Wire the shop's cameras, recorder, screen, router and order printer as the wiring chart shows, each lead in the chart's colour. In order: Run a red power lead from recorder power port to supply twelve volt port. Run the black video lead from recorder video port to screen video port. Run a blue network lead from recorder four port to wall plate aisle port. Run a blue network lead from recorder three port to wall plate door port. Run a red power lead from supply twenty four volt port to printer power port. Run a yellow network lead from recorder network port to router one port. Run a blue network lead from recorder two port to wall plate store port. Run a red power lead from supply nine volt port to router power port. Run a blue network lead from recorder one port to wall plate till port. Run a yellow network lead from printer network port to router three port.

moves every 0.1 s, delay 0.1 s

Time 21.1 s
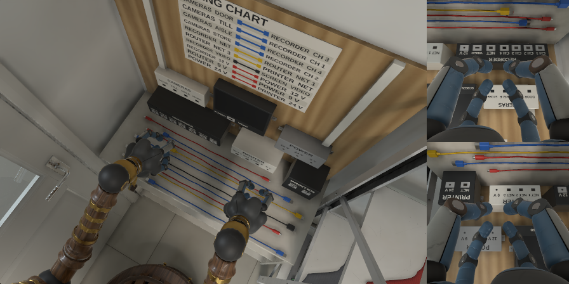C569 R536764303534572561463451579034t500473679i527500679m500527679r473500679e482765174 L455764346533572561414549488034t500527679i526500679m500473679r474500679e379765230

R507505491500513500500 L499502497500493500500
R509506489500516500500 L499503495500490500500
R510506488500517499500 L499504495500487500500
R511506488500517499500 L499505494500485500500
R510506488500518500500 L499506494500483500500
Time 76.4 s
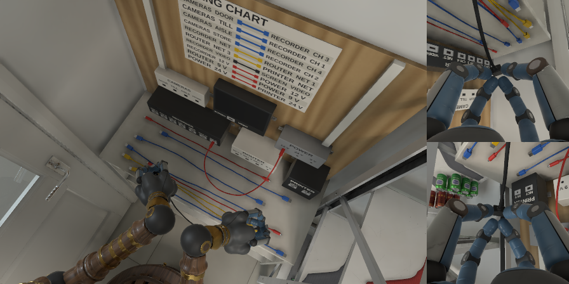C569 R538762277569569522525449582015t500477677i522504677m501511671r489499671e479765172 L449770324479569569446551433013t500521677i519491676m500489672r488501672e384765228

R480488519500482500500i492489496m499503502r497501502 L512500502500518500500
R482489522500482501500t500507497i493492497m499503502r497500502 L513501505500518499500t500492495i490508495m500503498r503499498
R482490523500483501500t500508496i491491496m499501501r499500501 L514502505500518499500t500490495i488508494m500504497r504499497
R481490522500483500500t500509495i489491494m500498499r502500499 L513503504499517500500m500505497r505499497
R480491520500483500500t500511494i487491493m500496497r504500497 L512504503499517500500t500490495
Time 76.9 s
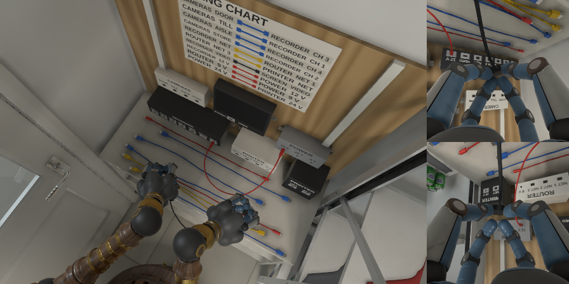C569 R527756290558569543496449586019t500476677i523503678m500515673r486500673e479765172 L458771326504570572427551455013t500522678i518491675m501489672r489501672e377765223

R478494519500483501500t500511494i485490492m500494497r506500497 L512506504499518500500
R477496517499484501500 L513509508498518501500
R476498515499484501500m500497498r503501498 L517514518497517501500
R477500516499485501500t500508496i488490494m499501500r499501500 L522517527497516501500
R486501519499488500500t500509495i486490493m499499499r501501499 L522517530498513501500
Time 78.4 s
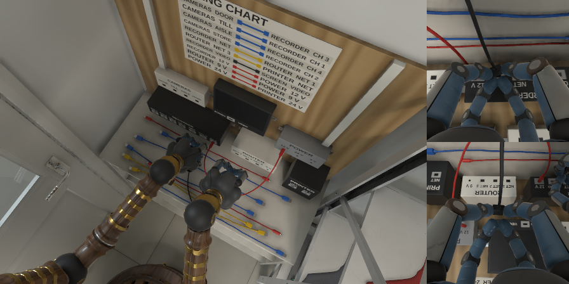C569 R517758320534572561461452579018t500476678i523503678m500514673r487500673e483763189 L483794358532574559412546489013t500522678i518491675m501489672r490501672e391762241

Ri495493498m500504502r496500502 Lt500493496i494509497m499498501r497499501
R500499499
Lt500495498i496509499m499496502r496499502
Lt500497498i498508499m500496502r496499502
Li498508499
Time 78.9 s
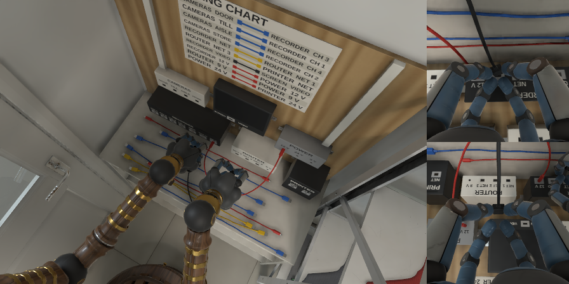C569 R517758320534572561461452578023t500476678i525501679m500518675r482500675e483763189 L483794358532574559412546489017t500523678i519492676m500486673r486500673e391762241

hold
hold
L501500500501501502500
Ri493495496 L502500502502502504500
L503500503503503505500
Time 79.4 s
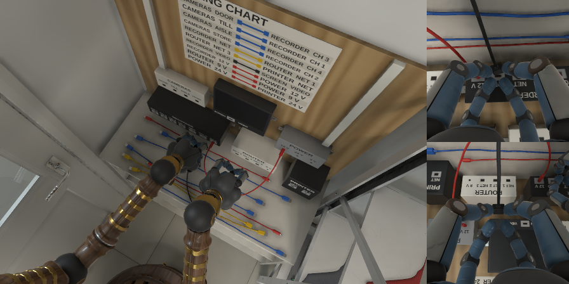C569 R517758320534572561461452578023t500476678i525501679m500518675r482500675e483763189 L483794358531574560411544491020t500524678i521494677m500484675r484500674e391762241

L504499502504503506500
L504499502504502506500
L503499503504502505500
L503499503503502505500
L504499503503502505500
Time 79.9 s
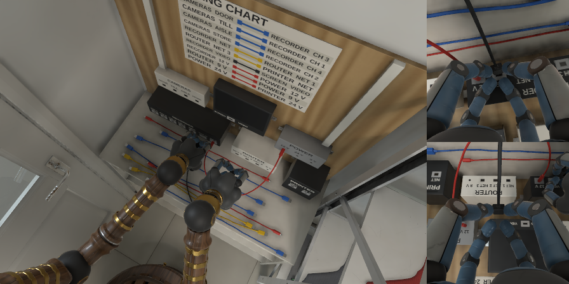C569 R517758320534572561461452578023t500476678i525502678m500518675r482500675e483763189 L485795360526573563406535498020t500524678i521494677m500484675r484500674e394761243

L505500505503502503500
L505500506501501502500
L503499506
L502499504
L501499502
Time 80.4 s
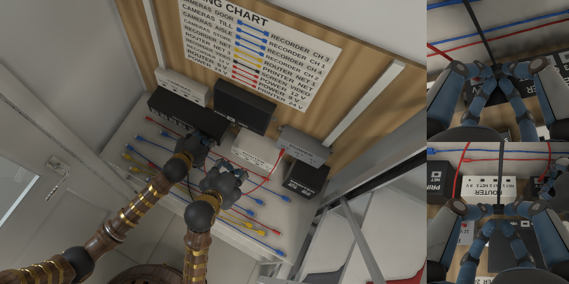C569 R517758320534572561461452578023t500476678i525502678m500518675r482500675e483763189 L488795364524573564405530501020t500524678i521494677m500484675r484500674e397760246

L501498502
hold
Lt500493497i493505497m500501499r501500499
Lt500492497i491505496m500503499r503500499
Lt500491496i489505495m500505498r505500498
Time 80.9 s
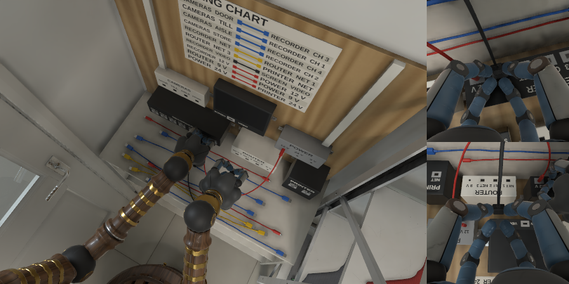C569 R517758320534572561461452578023t500476678i525502678m500518675r482500675e483763189 L488795364524573564405530501020t500524678i521495677m500484674r484500674e398760247

L500499501t500489495i487505494m500507497r507500497
L501499502t500488494i486506492m500507496r507500496
L502499503501500499500r505500497
Li487507493
Lm499503498
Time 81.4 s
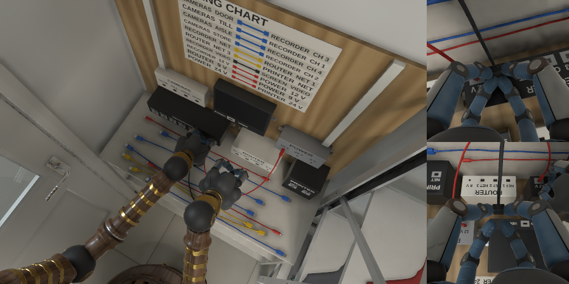C569 R516758320534572561461452578023t500476678i525502678m500518675r482500675e483763189 L488795364524573564405531500012t500522678i519493675m501490672r490501671e398759247

hold
hold
L498499497
L495500492500500500500
L493501487t500491496i490508496m499500500r500499500
L492500485t500493496i493508497m499498501r497499501
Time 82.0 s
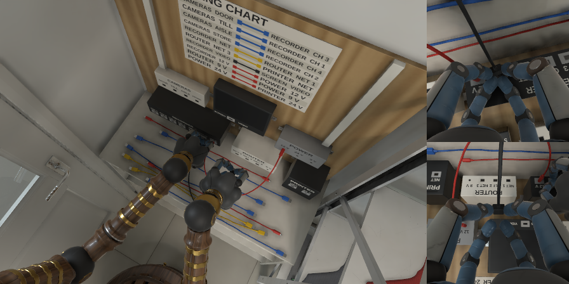C569 R517758320534572561461452579023t500476678i525502678m500518675r482500675e483763189 L487795362524573564405530500012t500522678i518492675m501490672r490501671e397760246

L493500486i493509497
L494500488t500495497i496508498m499496502r496499502
L496500493t500496498i498508499m499495503r496499503
hold
hold
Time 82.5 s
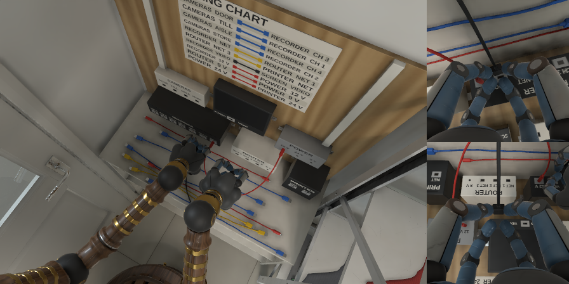C569 R517758320534572561461452578023t500476678i525502678m500518675r482500675e483763189 L484795357524573564405531501019t500523678i520493676m500485674r485500674e392762241

Lm500499500r499500500
hold
L501499503501501500500
L504498509501502501500
L506497513500502502500
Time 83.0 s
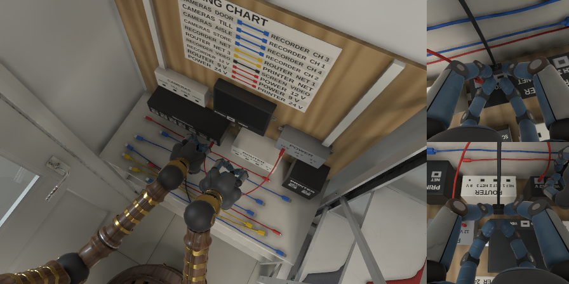C569 R517758320534572561461452578023t500476678i525502678m500518675r482500675e483763189 L484796358524572565405530502020t500523678i521494677m500483675r483500675e393762241

L506497513
L504499509
L503498505
L502498502
L501499502
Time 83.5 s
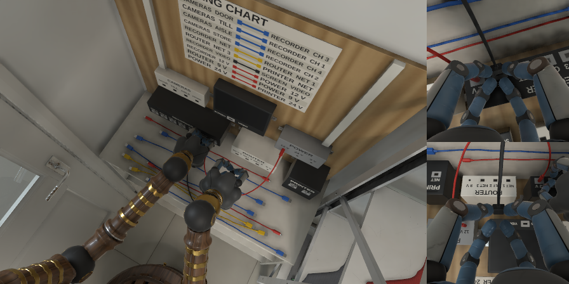C569 R517758320534572561461452578023t500476678i525502678m500518675r482500675e483763189 L487795364524573564404529503020t500523678i521494677m500483675r483500675e397760246

L501499502
hold
Lt500494497i493505497m500502499r502500499
Lt500493496i491505495m500504498r503500498
Lt500491495i489505494m500505497r505500497
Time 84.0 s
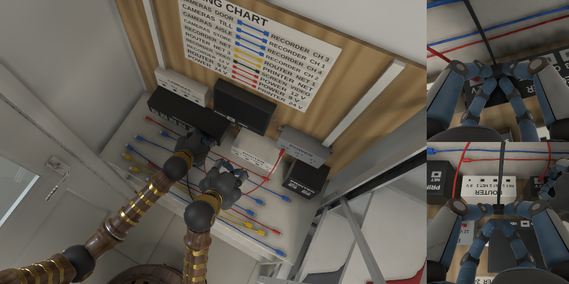C569 R517758320534572561461452578023t500476678i525502678m500518675r482500675e483763189 L488795364524573564404529503019t500523678i521494677m500484674r484500674e397760247

L500499501t500490495i487506494m500507497r507500497
L501499502t500489494i486506493m500506496r507500496
L501499503m500505497
Lt500489495r503499498
L501499502
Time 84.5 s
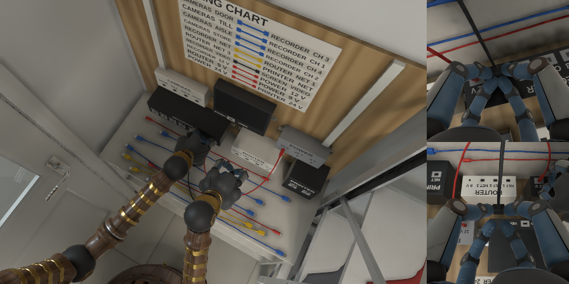C569 R517758320534572561461452578023t500476678i525502678m500518675r482500675e483763189 L488795365524573564404528503012t500522677i519492676m501490671r490502671e398759247

hold
hold
L502499503
L502500504
L502500504
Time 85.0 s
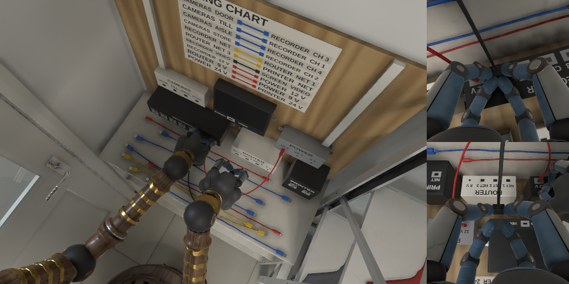C569 R517758320534572561461452578023t500476678i525502678m500518675r482500675e483763189 L488795365523573564404528503011t500521677i519492676m501490671r490502671e398759247

hold
hold
Lt500487493i483508491m499506497r506498497
Lt500480488i473508483m499515489r515498489
L502500504t500479487i472508482m499516488r516498488
L502501505i472509481m498516489r516497489
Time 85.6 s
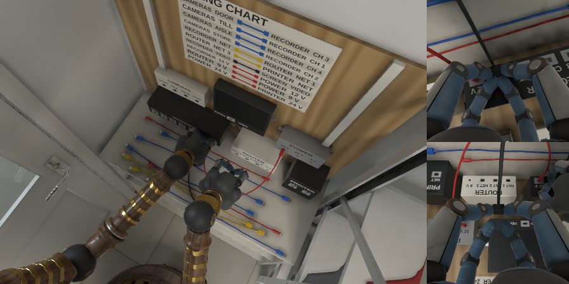C569 R517758320534572561461452578023t500476678i525502678m500518675r482500675e483763189 L488795365523573564404528503009t500520677i519491675m502492670r492503670e398759248

Lt500480488i472510482m498513492r514495491
hold
L503500506
L504501507
L504501507
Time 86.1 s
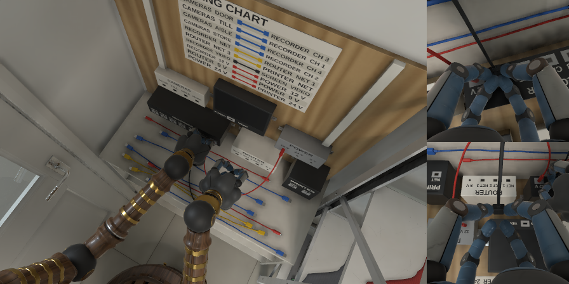C569 R517758320534572561461452578023t500476678i525502678m500518675r482500675e483763189 L488795365523573564404528503005t500519676i518490675m503495668r494505669e398759248

L504502506
hold
hold
hold
L502502502t500483491i477510486m497508496r510495494
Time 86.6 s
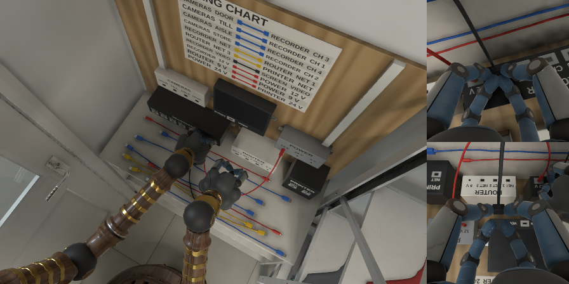C569 R516758320534571561461452578023t500476678i525502678m500518675r482500675e483763189 L488795366523574564404528503005t500520676i517490675m503495668r494505669e399759249

L500502499t500484491i479507487m497506497r508496495
Lt500490495i485507492m498500501r501496500
L501502499t500501499i499507499m498487507r488496506
Lt500508502i510507503m498477510r479496509
Lt500509502i512508504m499476510r480496508
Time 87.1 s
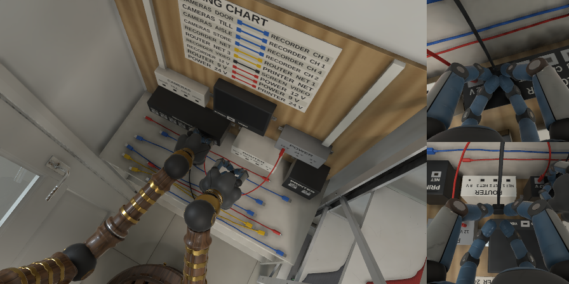C569 R517758320534572561461452579023t500476678i525502678m500518675r482500675e483763189 L488796366524573564404528503008t500521677i518490675m501493669r490505671e398759248

Lt500508502i513509504m500483506r477495508
Lt500504501i508506503m499488505r477494508
Lt500501500i502502501m498489504r477494508
L501496504t500501500i501500500m498487504r473493508
L498493500498499498500i500499499m498487504r471492508
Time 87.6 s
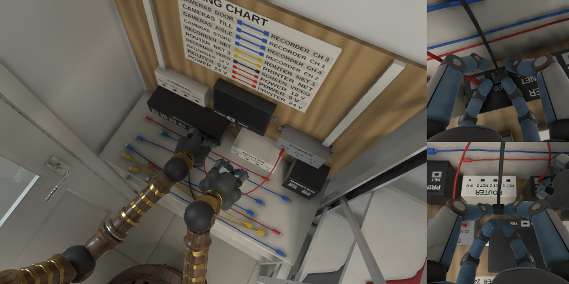C569 R517758319534572561461452578023t500476678i525502678m500518675r482500675e483763189 L488797364524573564404529503038t500531679i532501680m501474678r481504675e398760247

L494488494496497495500t500501500m497488503r471492507
L486485485495496493500m497492502r474492506
L477485475495496492500m499501500r480494504
L469487467497497494500m501506498r498499501
R497498499 L463489464499498496500m501507498r514504497
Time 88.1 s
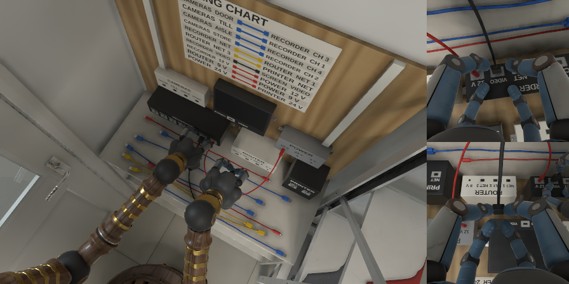C569 R517758320534572561461452578023t500476678i525502678m500518675r482500675e483763189 L482791358527574561408538495051t500532679i532500679m499461681r451495683e392762241

R490497503 L460491463499498496500r517505497
R483497509499500501500 L460491464499498496500r513504497
R476496515498500502500 L461492464499498496500
R471495520498499502500 L463492467499498497500
R472495526498499502500 L471492480500499497500
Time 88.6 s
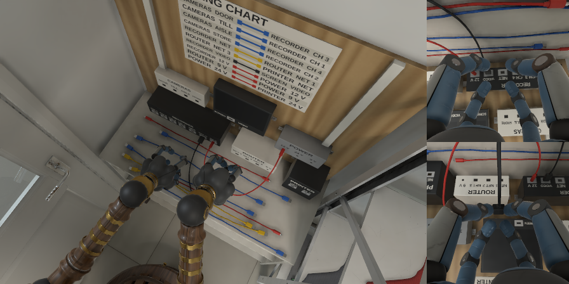C569 R510757324533573560462452579023t500476678i525502678m500518675r482500675e483761194 L461786338531573561411546491045t500532679i532500679m499467679r467500679e373765221

R478497531 L481493492500499498500
R490499534499500501500t500506497i491494497m500499500r501500500 L489495500500499498500
R500500534t500507496i489494495m500497498r503500498 L493496503
R509501532i487494494m500495497r505500497 L496497501500499499500
R514502529500499501500t500508495i486493493m500494497r505500497
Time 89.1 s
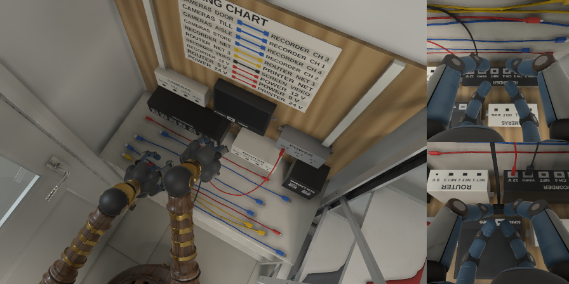C569 R501756341532575558463454580021t500477678i525502678m500517675r483500675e483755210 L451783333533571562414549489045t500532679i532500679m499467679r468500679e366765213

R517502528t500509495i484493492m500495497r505500497
R517502527t500510495i483492491m500495497r505500497
R515502523
R512502517t500510495
R507500509i485490492m499498499
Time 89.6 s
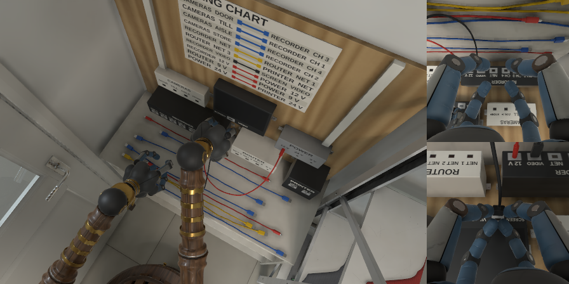C569 R508758358531576557462454581015t500477677i523504677m501511671r489499671e487749223 L451783333533571562414550489045t500532679i532500679m499467679r468500679e365765213

R503499501501500500500
Rt500508496i487490494m499501501r499501501
Rt500504498i493491496m499506503r494501503
Ri495492497m499507504r493501504
hold
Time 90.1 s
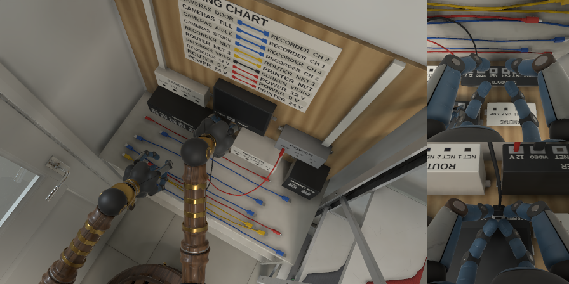C569 R510758360531575558462454580017t500477677i523503678m501513672r487500672e487748224 L451783333533571562414550489045t500532679i532500679m499467679r468500679e365765212

R501500499 L501500499
L502500499
L501499499
hold
hold
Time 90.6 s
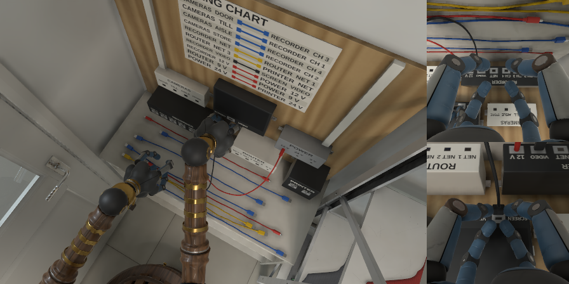C569 R510759360531575558462453580022t500476677i525502678m500518675r482500675e487748224 L451783333533571562414550489045t500532679i532500679m499467679r468500679e366765213

hold
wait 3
R504499505
R507498512
R508497512
R506498509t500506497i490494496m500498499r502500499
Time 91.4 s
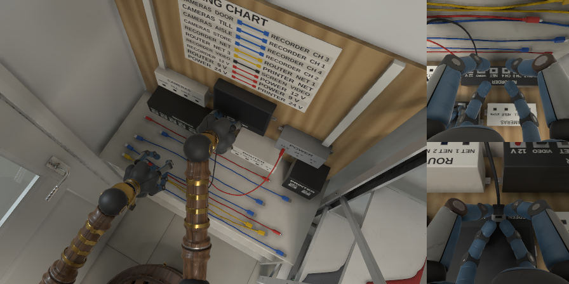C569 R512758364531575558462454580022t500476677i525502678m500518675r482500675e488746226 L451783333533571562414550489045t500532679i532500679m499467679r468500679e366765213

R504498506t500505498i492494497m500501500r499500500
R502498503
R501499502
R501499502
hold
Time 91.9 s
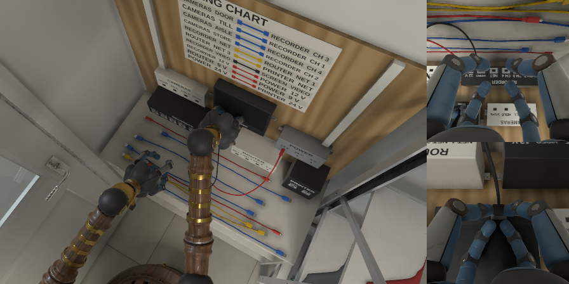C569 R514758368531575558462454580023t500476678i525502678m500519675r482500675e489744230 L451783333533571562414550489045t500532679i532500679m499467679r468500679e366765213

Ri491493496r501501500
Rt500506497i489493495m499498499r503501499
Rt500507496i487493494m499496498r505501498
Rr504500498
R502500500t500505497i493494496m500502501r498500501
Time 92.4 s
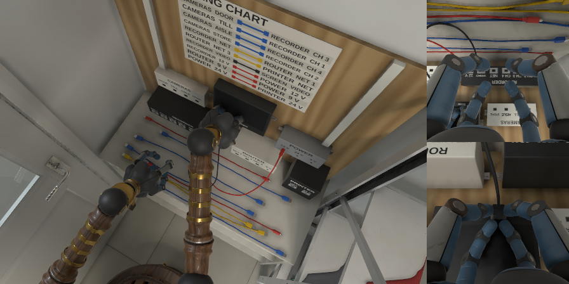C569 R514758368531575558462453580020t500476677i524502678m500516674r485500674e489744230 L451783333533571562414550489045t500532679i532500679m499467679r468500679e366765213

R502499501t500505498
R502499501i492494496m500502501
R502499501i490493495m500499500r501500499
Rt500507497i488493495m499497499r503500499
Rt500509496i486493494m499496498r504500498
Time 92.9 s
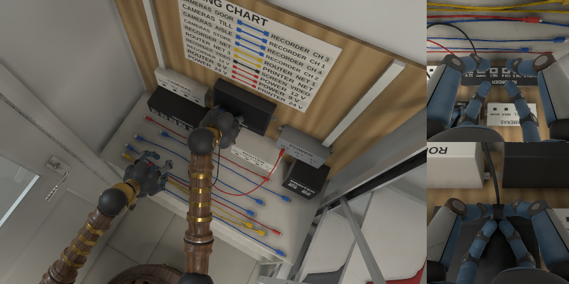C569 R514758368530576558462454580021t500476678i525501678m500516674r485500674e489743230 L451783333533571562414550489045t500532679i532500679m499467679r468500679e366765213

Rt500510495i484494492m499495497r504501497
Rt500511494i483493491m500495497r505500497
R502499501
R503500502
R503499502t500510495
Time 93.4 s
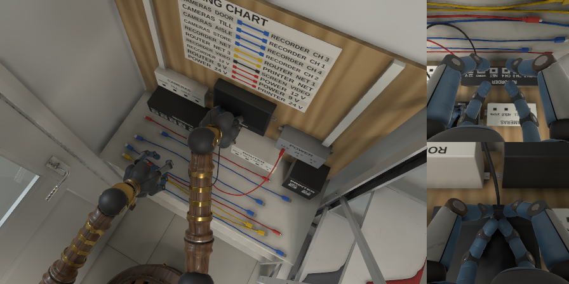C569 R514758368530576558462454580015t500477677i524502677m501511671r489499671e489743230 L451783333533571562414550489045t500532679i532500679m499467679r468500679e366765213

R503499502501500500500
hold
hold
R502499501
hold
Rt500517491i474492485m499489493r511501493
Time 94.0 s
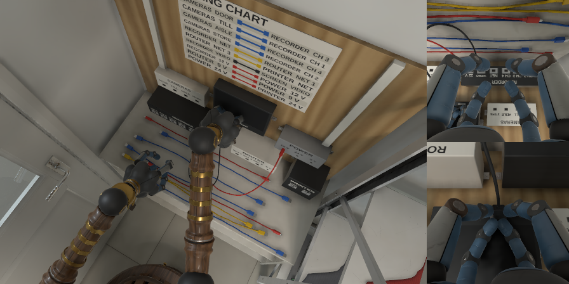C569 R514758369530576558462454580015t500477677i524502677m501511671r490499671e489743231 L451783333533571562414550489045t500532679i532500679m499467679r468500679e366765213

Rt500521488i469492480m499484489r516501489
Rt500522487i467491479m498484489r516502489
R503500503m496488492r512504492
Rt500518489
hold
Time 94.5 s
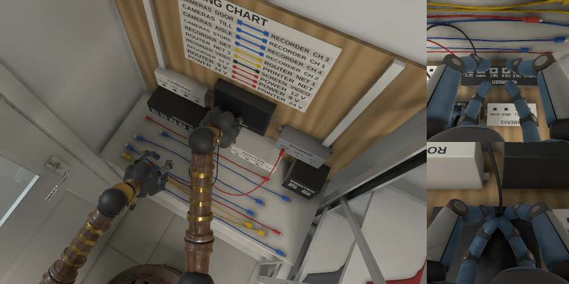C569 R514759369530576558462454580006t500480676i522506676m505505668r496495668e489743231 L451783333533571562414550489045t500532679i532500679m499467679r468500679e366765213

R504500504
R505500505
R505500506i469486480
R506501506i469494480
R506501506
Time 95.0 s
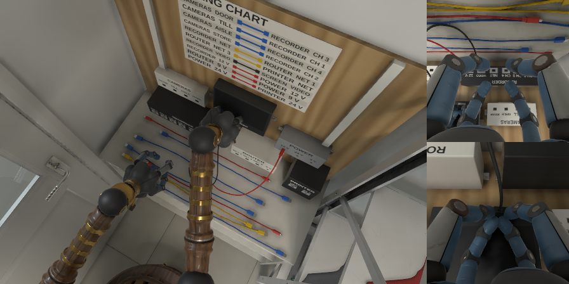C569 R514759369530576558462454580006t500480676i522506676m505505668r496495668e490743231 L451783333533571562414550489045t500532679i532500679m499467679r468500679e366765213

hold
hold
hold
hold
R502501501 L500506509t500497500i498500500m501503500r503500500
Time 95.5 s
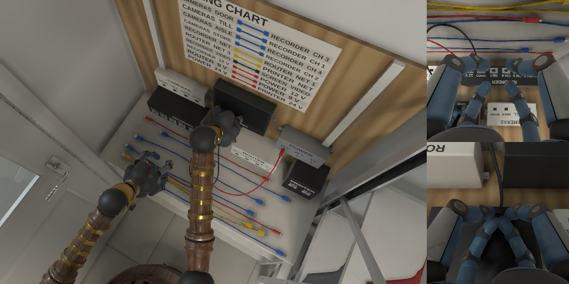C569 R515759370530576558462454580006t500480675i521507676m505505668r496495668e490742232 L451783333533571562414550489045t500532679i532500679m499467679r468500679e366765213

R501501499t500512493i479496488m496494496r506504496 L499513519t500495500i495500500m501506500r506500500
R501500499t500504498i493498497m499498499r502501499 L498519527499500501500t500495500m500506500
R500499498t500499500i500499500m501500500r499500500 L497522532t500495500i495500500m500506500r506500500
R497495492t500498500i501499500m500501500r499500500e495503497 L496525537t500495500i495500500m500506500r506500500
R492490483t500498500i501499500m500502500r498500500 L498527539t500495500i495500500m500506500r506500500
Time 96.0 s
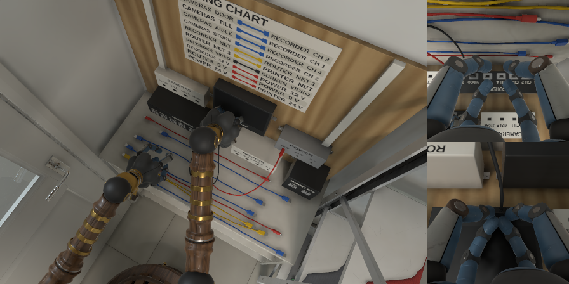C569 R515759369530576558462453580007t500480676i522509677m506506668r495495668e490743231 L450791345532572561414549488033t500526679i527500679m500474679r474500679e370765219

R486487472t500498500i502498500m499502500r498500500 L502525536t500494500i495500500m500506500r506500500
R484489464501501499500t500497501i503497501m498509504r490502504 L507521530t500494500i494500500m500507500r506500500
R482492457502501499500t500496502i504495501m496514507r485504507 L509515523t500494499i494500499m500507499r507500499
R482496452502501499500t500498503i501493502m495513510r487505510 L508511516t500494500i494500500m500507499r507500499
R486499450502500499500t500501502i498495502 L505506507t500495500i495500500m500507499r506500499
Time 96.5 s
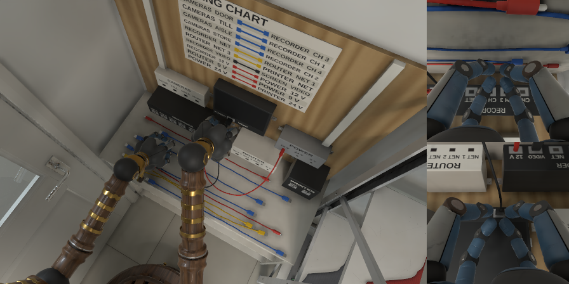C569 R508754354531574560462452579021t500475677i525505677m504515672r485496672e485751219 L452804364533572561414549488014t500517679i519500679m500483680r483500679e378765231

R493501449501500498500t500503501m498502503r498502503 Lt500495500i495500500m500506500r505500500
R502504448t500505500i495499500m500496500r504501500 L500499499t500494500i494500500m500506500r505500500
R510507449500501500500t500505500i494500500m500495500r505500500 L500499499t500494499i494500499m500506499r506500499
R518509451t500505500i494500500m500495500r505500500 Lt500494499i493500499r507500499
R522510453t500505500i494500500m500495500r505500500 L501500499t500496497i495500497m500506497r505500497
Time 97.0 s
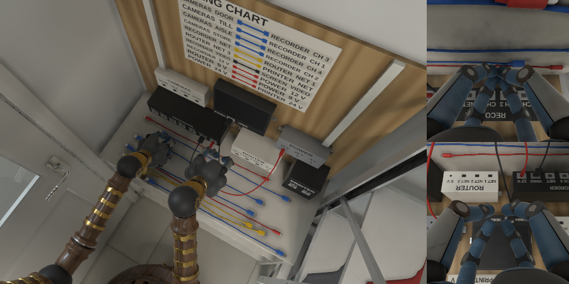C569 R506755326532572562461450578021t500479679i522500679m500520679r480500679e482761195 L453806367533572561414549488002t500511680i513500680m500489681r488500681e380765233

R526513456t500505500i494500499m500495500r505500500 L500506499t500493496i491500495m500510495r509500495
R529516460t500505500i494500499m500495500r505500500 L500512499r509500495
R531521465t500505500i494500500m500494500r505500500 L500512499t500493497
R534525470t500505500i495500500m500494500r506500500 L500509499i492500496
R535529477t500506500i494500500m500494500r506500500 L499507499
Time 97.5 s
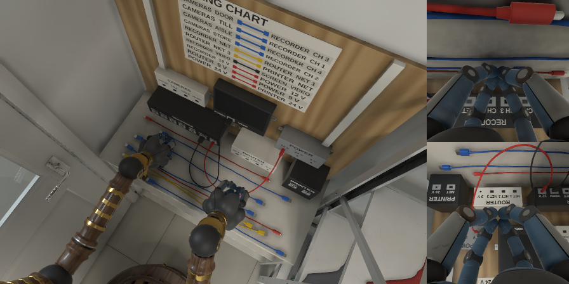C569 R521764304532572561462451578007t500487679i513500679m500513680r487500679e480765172 L454810367533572561414549488001t500510680i512500680m500490681r488500681e380765233

R536531482t500507499i493500499m500493499r507500499 L499505498
R537533486t500506497i492500496m500491496r508500496 L496502493m501509495r508500495
R537533489t500507496i490500495m500489495r510500495 L493502487t500491495i488501494m500514493r513500493
R535534497m500490495 L491500484t500488493i483501490m500519489r518500489
R533535507t500507496i490500495m500490494r510500495 L492497484
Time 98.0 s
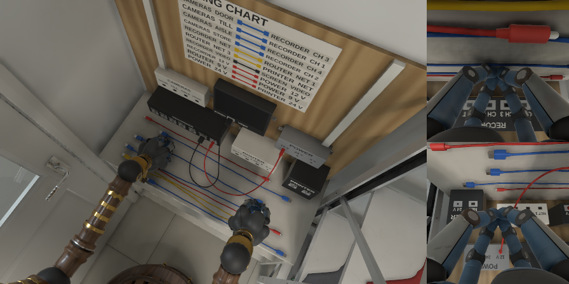C569 R541782295532572561462451578003t500489680i511500681m500511681r489500681e479765162 L452812364533572561414549488000t500509680i512499680m500489681r488499680e378765230

R528534518t500507497 L495490490r518501490
R523531526i491500495m500490495 L499484498
R519526528r509500495 L504486505
R515522526m501490495 L509491510
R511517521t500506496i492500496m501491495 L512496512
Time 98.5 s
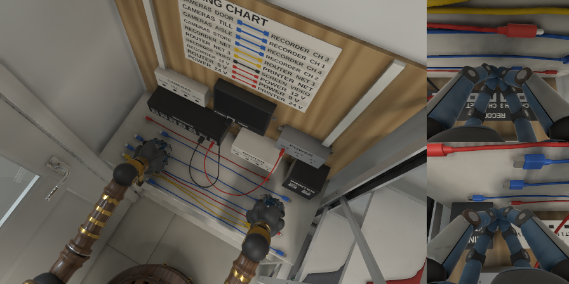C569 R556800305532572561462451578002t500489681i511500681m500511681r489500681e483765172 L451807361533572561414549488000t500509680i512500680m500490681r489499680e376765228

R507511515i492501496 L513497514
R503505508r509501495 L513498514
Rm500491495 L512497512t500494497i491500496m500510495r510501495
Ri492500496 L506498506t500495497i493500496m500508495r508500496
Rr508501496 L501499501i493500496m501508495
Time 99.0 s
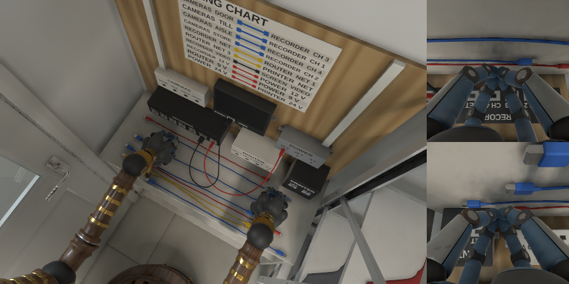C569 R560806312532572561462451578003t500489680i511500681m500511681r489501681e486764178 L458806369533572561414549488000t500509680i512500680m500490681r489499681e382764236

Rt500505497m500491495
Lt500495497r508499496
Ri492500495r508500495
Rm500492495 Li493501496r507499496
R499499500i493499496
Rm501492495r507500496 Lm501508496
Rt500505497 Lr507499496
